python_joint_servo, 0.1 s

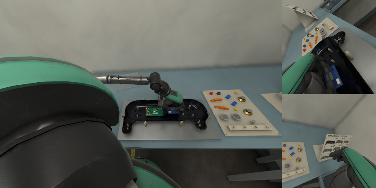R joints 101 46 -63 94 -111 94 -138, 563 -200 393, 0 0 -100, 100 0 0, 96, tips 15 -12 123, 21 106 124, 4 106 125, -13 107 122, -28 104 102. L joints 28 68 -44 121 62 -48 0, 416 187 35, -1 0 -100, -71 71 1, 9, tips 18 -30 107, 18 -62 108, 6 -45 63, -10 -43 56, -22 -42 51. Torso joints 274. Base. Head 47 44. Camera 96 59 520, 42 52 -74, 72 -69 -7
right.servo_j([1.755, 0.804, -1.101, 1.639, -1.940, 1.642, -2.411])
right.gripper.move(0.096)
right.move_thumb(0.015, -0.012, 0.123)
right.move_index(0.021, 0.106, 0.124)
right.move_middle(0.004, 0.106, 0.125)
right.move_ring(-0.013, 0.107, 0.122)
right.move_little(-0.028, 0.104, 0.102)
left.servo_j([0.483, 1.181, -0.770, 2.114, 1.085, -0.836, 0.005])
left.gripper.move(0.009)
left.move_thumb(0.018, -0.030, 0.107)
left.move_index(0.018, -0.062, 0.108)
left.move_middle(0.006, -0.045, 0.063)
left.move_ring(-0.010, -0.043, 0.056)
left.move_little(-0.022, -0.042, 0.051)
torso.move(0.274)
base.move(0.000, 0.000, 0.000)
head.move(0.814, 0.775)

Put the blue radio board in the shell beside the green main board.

left.servo_j([0.483, 1.172, -0.775, 2.088, 1.112, -0.834, -0.021])
left.gripper.move(0.000)
left.move_thumb(0.018, -0.037, 0.104)
left.move_index(0.020, -0.053, 0.104)
left.move_middle(0.006, -0.044, 0.063)
left.move_ring(-0.010, -0.042, 0.056)
left.move_little(-0.021, -0.042, 0.051)
